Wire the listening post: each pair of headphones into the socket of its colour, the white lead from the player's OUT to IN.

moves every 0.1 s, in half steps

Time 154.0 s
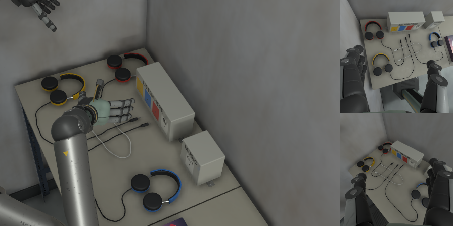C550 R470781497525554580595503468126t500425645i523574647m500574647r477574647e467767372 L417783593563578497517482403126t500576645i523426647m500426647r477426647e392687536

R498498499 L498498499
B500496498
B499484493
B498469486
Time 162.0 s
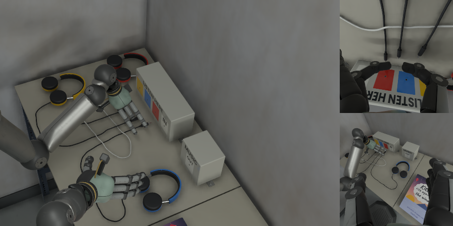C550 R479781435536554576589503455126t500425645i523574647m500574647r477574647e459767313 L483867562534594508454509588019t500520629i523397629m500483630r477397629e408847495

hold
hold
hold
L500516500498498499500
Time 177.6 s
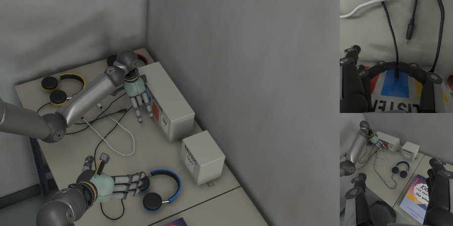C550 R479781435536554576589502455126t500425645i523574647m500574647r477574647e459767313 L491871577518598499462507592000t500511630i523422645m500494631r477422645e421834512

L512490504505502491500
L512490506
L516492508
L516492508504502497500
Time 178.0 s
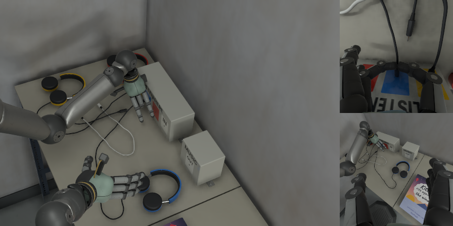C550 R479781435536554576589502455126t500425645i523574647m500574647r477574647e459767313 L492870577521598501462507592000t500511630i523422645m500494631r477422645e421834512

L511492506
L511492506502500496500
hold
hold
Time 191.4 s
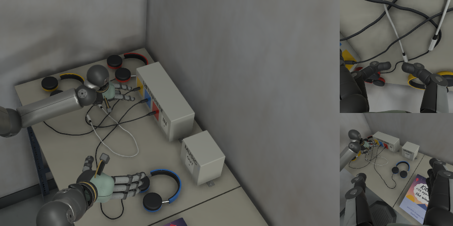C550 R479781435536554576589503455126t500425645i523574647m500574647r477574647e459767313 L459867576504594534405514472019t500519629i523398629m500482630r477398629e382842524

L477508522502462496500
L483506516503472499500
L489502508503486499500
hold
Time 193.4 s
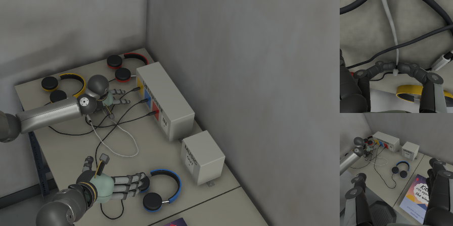C550 R479781435536554576589503455126t500425645i523574647m500574647r477574647e459768313 L456881579499593536411515457002t500511628i523398629m500491631r477398629e381844520

Lt500496498i500503503m500510494r500503503
L497502501t500491495i500506505m500518487r500506505
L495488502t500487492i500506505m500523482
L492468503i500506505m500522483r500506505
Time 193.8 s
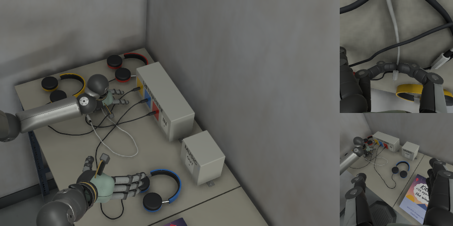C550 R479781435536554576589503455126t500425645i523574647m500574647r477574647e459768313 L456880579499593536411515457000t500511627i523403634m500494630r477403634e380844521

L488448505t500488493i500506505m500520486r500506505
L487436504500502500500t500491496i500507505m500515491r500507505e493478535
L490434497498508499500t500494498i500507505m500511494r500507505e497480532
L499442488497516501500i500507504r500506504e503488520
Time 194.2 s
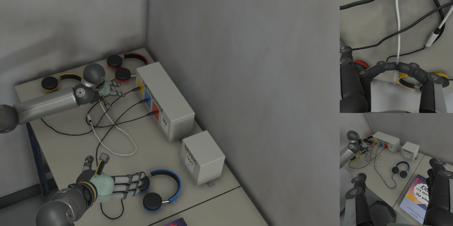C550 R479781435536554576589502455126t500425645i523574647m500574647r477574647e459767313 L454867579501594535409516461000t500511628i523410639m500494631r477410639e378841527

L518462471495530504500t500493497i500506504r500506504
L535482455495544504500t500496498m500508496r500503502
L541494447495552506500t500497499i500501500m500506497r500499499
L542496445493554505500i500496497r500495497
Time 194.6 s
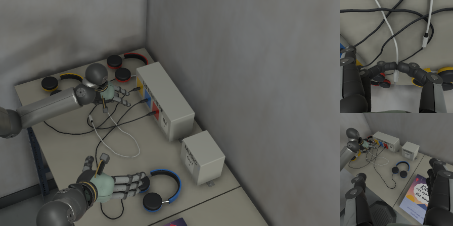C550 R479781435536554576589503455126t500425645i523574647m500574647r477574647e459767313 L462863570508595530401510493000t500511629i523415642m500494631r477413641e382843523

L543494444493556505500t500496498m500507496
L543494444494556503500i500497498m500508495
L543496444494556503500t500495497i500499499r500496497
L543498444493554505500t500494497i500499499m500509495r500496497
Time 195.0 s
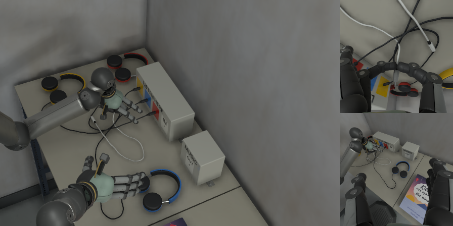C550 R479781435536554576589503455126t500425645i523574647m500574647r477574647e459767313 L471863558515597520406507534000t500511629i523411639m500494631r477408638e390847513

L540502444495552506500m500510494
L539506443494550503500t500493496m500511493
L539510443494550503500
L539514443494548503500m500513492
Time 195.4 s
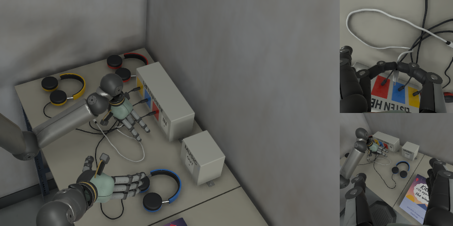C550 R479781435536554576589503455126t500425645i523574647m500574647r477574647e459767313 L480865545516598509426506567000t500511629i523410638m500494631r477406636e399848504

L538514445495548504500t500492495m500513491
L533512450495544504500t500491495i500501501m500514491
L526508459495536504500t500491494i500502501m500515490
L518506469496526503500t500490494i500502502m500516489r500500499e522494489
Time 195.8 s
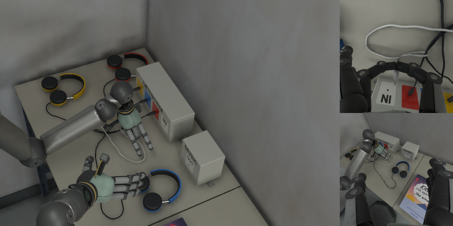C550 R479781435536554576589503455126t500425645i523574647m500574647r477574647e459767313 L487868535514599501449507586000t500511629i523411639m500494631r477406636e406847497

L508502484i500503502r500501500
Lt500491494i500505503m500515490r500502501
Lt500492495m500513492r500501501
Li500505503r500499500
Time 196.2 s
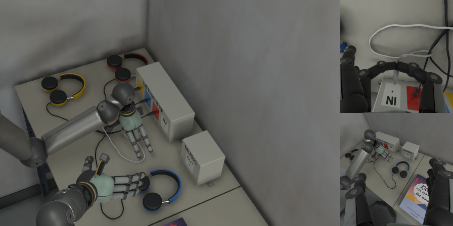C550 R479781435536554576589503455126t500425645i523574647m500574647r477574647e459767313 L488868534514599500451507587000t500511629i523415642m500494631r477412640e407847497

L498498499500502500500i500505503r500499499
L504500502
L525504513500502500500r500502501
L546510524500504500500i500501500r500504502
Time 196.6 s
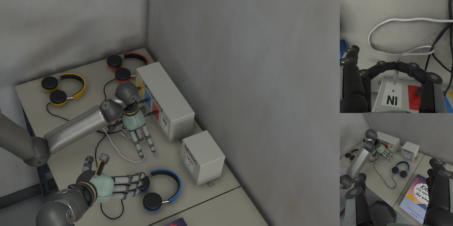C550 R479781435536554576589503455126t500425645i523574647m500574647r477574647e459767313 L492869536514599499453507588000t500511629i523420645m500494632r477412640e409846497

L553512528500506500500r500505503
L548510525501506498500t500491495i500501500m500514491r500505503
L526504516501504498500t500490494i500502501m500516489r500504502
Lm500515489
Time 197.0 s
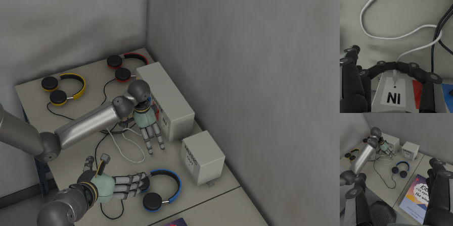C550 R479781435536554576589503455126t500425645i523574647m500574647r477574647e459767313 L500872541513599499456507590000t500510629i523421645m500494632r477418643e418841499

Lt500492495i500502501m500513491r500502501
Lr500502501
Lr500503501
Lr500502501
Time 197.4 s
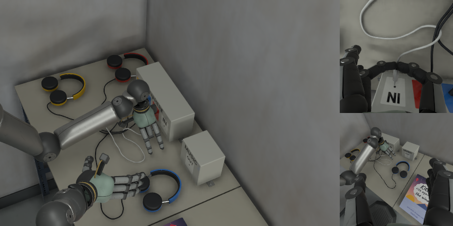C550 R479781435536554576589502455126t500425645i523574647m500574647r477574647e459767313 L500871541514599499456507590000t500510629i523422645m500494632r477420644e417841499

L503500499
L511502506r500502500
L521506511
L521506511
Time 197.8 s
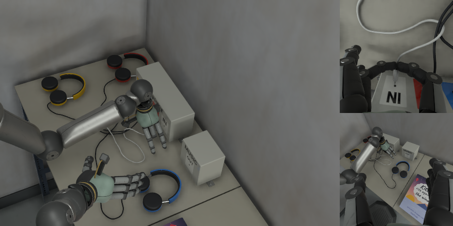C550 R479781435536554576589503455126t500425645i523574647m500574647r477574647e459767313 L503872542514599499456507590000t500510629i523423645m500494632r477423645e420840499

L514506507
L509502505
L507502504
L507502504501498498500
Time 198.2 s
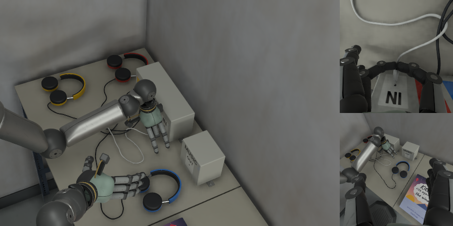C550 R479781435536554576589503455126t500425645i523574647m500574647r477574647e459767313 L506874544514599499456507590000t500510629i523423645m500494632r477423645e422838500

L507500504
L504492502
L502484501
L502478501t500491494m500515489
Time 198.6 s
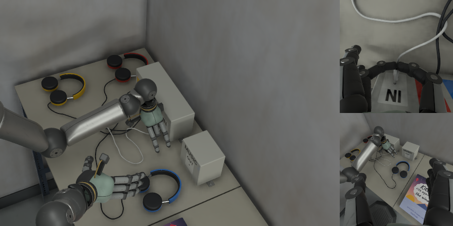C550 R479781435536554576589502455126t500425645i523574647m500574647r477574647e459767313 L506873544514599499455507589000t500511629i523423645m500494632r477423645e423837501

L502476501t500489493m500518488
L502482501t500487492m500520485
Lt500486490m500522483
Lt500484489m500524481
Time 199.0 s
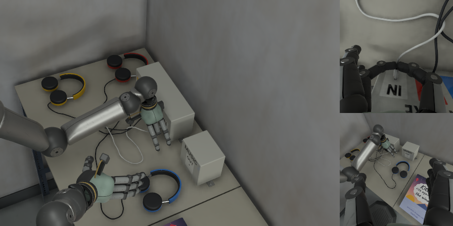C550 R479781435536554576589503455126t500425645i523574647m500574647r477574647e459767313 L506871544514599499456507589000t500511630i523423645m500494632r477423645e423837501

L502494501t500483488m500525479
hold
hold
hold
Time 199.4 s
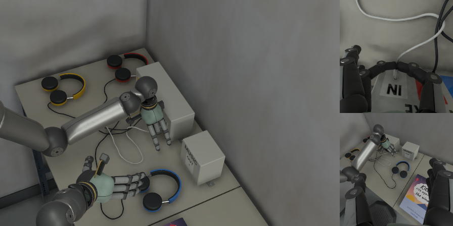C550 R479781435536554576589503455126t500425645i523574647m500574647r477574647e459767313 L507871544514599499455507589000t500510630i523423645m500494632r477423645e423837501

L502494501503504495500
L502494501505508491500
L504494502506508489500
L507494504505506491500
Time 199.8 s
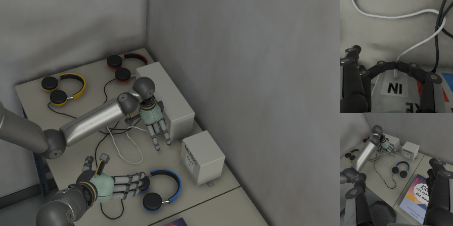C550 R479781435536554576589503455126t500425645i523574647m500574647r477574647e459767313 L507870545519598501460507591000t500511630i523423645m500494632r477423645e422838500

L511494506504504493500
L514494507504504493500
L516494508
L514494507
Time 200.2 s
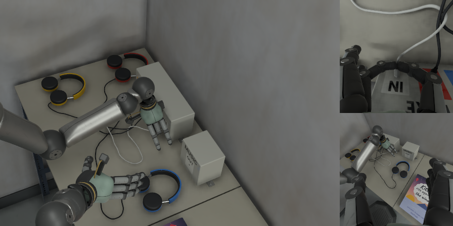C550 R479781435536554576589503455126t500425645i523574647m500574647r477574647e459767313 L508871545521598501462507592000t500511630i523423645m500494632r477423645e422838499

L511494506501500498500
hold
hold
L505494503
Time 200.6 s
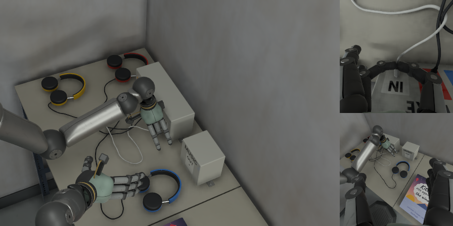C550 R479781435536554576589502455126t500425645i523574647m500574647r477574647e459768313 L508870545521598501462507592000t500511630i523423645m500494632r477423645e423838499

L500496500i500500499m500525480r500499500
L496496498t500489491i500493497m500517486r500493497
L495496497t500500497i500484491m500502495r500482491
Lt500508499i500483490m500490498r500482489
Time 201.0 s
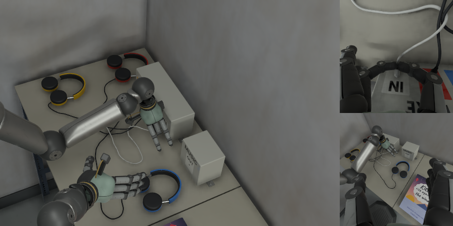C550 R480781435536554576589503455126t500425645i523574647m500574647r477574647e459767313 L509871545522598502462507592000t500512630i523413641m500494630r477411639e422839499

L495496497t500509500i500487491m500488499r500485490
Lt500509500i500488491m500487501r500494495
Lt500504500i500491493m500494501r500494495
hold
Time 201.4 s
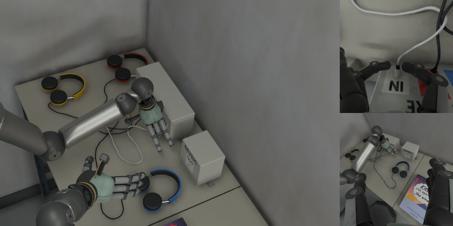C550 R479781435536554576589503455126t500425645i523574647m500574647r477574647e459767313 L508870545522598502462507592020t500520629i523399630m500482630r477402633e422839498

hold
Lr500496496
hold
Lr500496496
L493492496r500496496
L482480491r500496496
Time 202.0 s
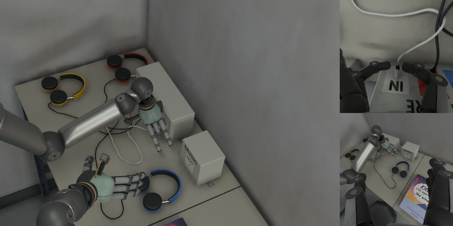C550 R479781435536554576589503455126t500425645i523574647m500574647r477574647e459767313 L507869544522598502462507592020t500520629i523398630m500482630r477402633e421839498

L468472488498492499500
L455468490499480497500
L446474495497466496500
L445488501497452496500r500496496
